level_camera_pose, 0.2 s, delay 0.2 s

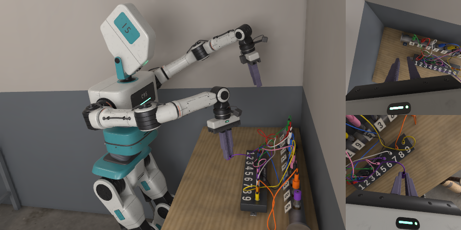R 154 682 1142, 7 99 -12, -88 0 -48, 12. L 355 499 1478, 25 97 3, 14 0 -99, 27. Base. Camera 1659, -4 39 92, 99 11 0
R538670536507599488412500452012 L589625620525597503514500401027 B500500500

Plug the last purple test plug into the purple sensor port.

R550666508527591469425500434000
